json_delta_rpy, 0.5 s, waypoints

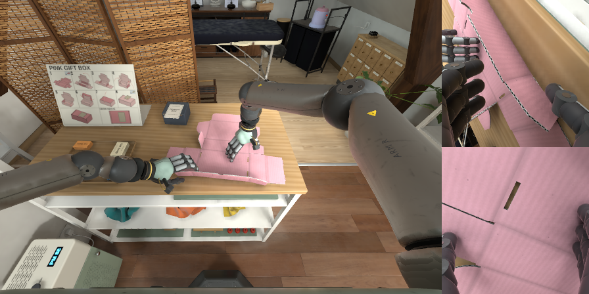R 647 -105 878, 1 1 -100, -40 92 1, 126, tips 0 -75 145, 23 73 147, 0 74 147, -23 74 146. L 497 133 927, 39 -63 -67, -35 58 -74, 67, tips 0 43 145, 23 -42 147, 0 -42 147, -23 -42 147. Base. Head 0 49. Camera 130 2 1492, 66 0 -75, 0 -100 0

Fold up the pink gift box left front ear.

{"right": {"position": {"x": -3.0, "y": -0.2, "z": -12.1}, "rotation": {"roll": -0.9, "pitch": -0.3, "yaw": 0.9}, "grip": 0.92, "thumb": {"thumb_x": 0.0, "thumb_y": 3.4, "thumb_z": 1.4}, "index": {"index_x": 0.0, "index_y": -2.4, "index_z": 1.1}, "middle": {"middle_x": 0.0, "middle_y": -1.2, "middle_z": 0.4}, "ring": {"ring_x": 0.0, "ring_y": -0.6, "ring_z": 0.8}}, "left": {"position": {"x": 50.0, "y": 3.1, "z": -5.8}, "rotation": {"roll": 0.4, "pitch": 0.9, "yaw": -11.3}, "grip": 0.61, "thumb": {"thumb_x": 0.0, "thumb_y": 4.4, "thumb_z": -0.1}, "index": {"index_x": 0.0, "index_y": -4.1, "index_z": -0.1}, "middle": {"middle_x": 0.0, "middle_y": -4.1, "middle_z": -0.1}, "ring": {"ring_x": 0.0, "ring_y": -4.1, "ring_z": -0.1}}, "base": {"forward": 0.2, "left": -0.1, "turn_left": 0.0}, "head": {"pan": 0.1, "tilt": -0.1}}
